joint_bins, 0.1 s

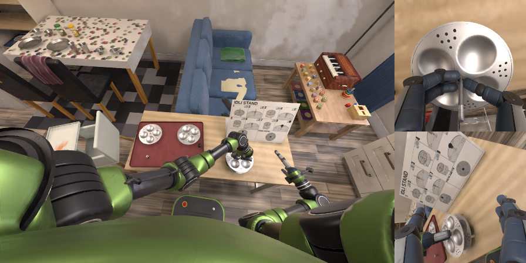R joints 66 -8 89 90 -99 56, 413 -423 175, 80 20 -57, -36 -60 -71, 126, tips 0 -75 146, 12 74 147, -12 74 147. L joints -44 26 53 39 -62 107, 439 -216 74, 0 0 -100, -24 -97 0, 5, tips 0 12 128, 12 -9 131, -12 -10 131. Torso joints 762. Base. Camera 98 7 971, 48 7 -87, 14 -99 0

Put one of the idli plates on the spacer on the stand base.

128 128 128 128 128 128 255 128 128 128 128 128 128 128 128 128 128 129 125 129 129 127 0 128 132 131 128 125 130 128 125 130 128 128 128 128
